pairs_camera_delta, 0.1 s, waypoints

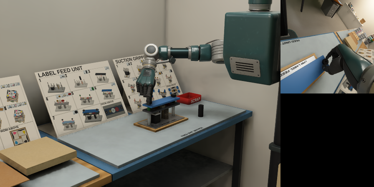R 40 31 1661, 0 96 26, -23 26 -94, 14, tips 15 27 124, 15 67 125, 7 45 63, -10 43 56, -22 41 51. Base. Camera 597, 0 -97 -26

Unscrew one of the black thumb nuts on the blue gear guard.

position x=+1 y=-1 z=+0 rotation rx=-0.2 ry=+37.3 rz=+10.3 grip=+4 thumb thumb_x=+0 thumb_y=-3 thumb_z=+0 index index_x=+0 index_y=+2 index_z=+0 middle middle_x=+0 middle_y=-1 middle_z=+5 ring ring_x=+0 ring_y=-2 ring_z=+3 little little_x=+0 little_y=-2 little_z=+3 | base forward=+0 left=-1 turn_left=+0.0
